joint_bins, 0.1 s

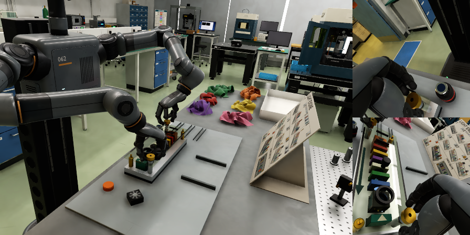R joints 52 69 -55 121 77 -53 4, 540 -109 109, 0 -2 -100, 54 84 -2, 35, tips 17 21 123, 26 72 125, 6 73 125, -13 40 66. L joints 85 77 -87 112 135 -68 -84, 453 167 109, 0 1 -100, 55 84 1, 35, tips 17 -21 123, 26 -72 124, 6 -72 125, -13 -40 66. Torso joints 654. Base. Camera 888 -692 545, -38 83 -40, 89 44 7

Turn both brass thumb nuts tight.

133 118 132 110 157 109 77 93 128 128 128 128 128 128 128 128 128 128 128 128 129 141 123 144 116 154 166 93 128 128 128 128 128 128 128 128 128 128 128 128 128 128 128 128
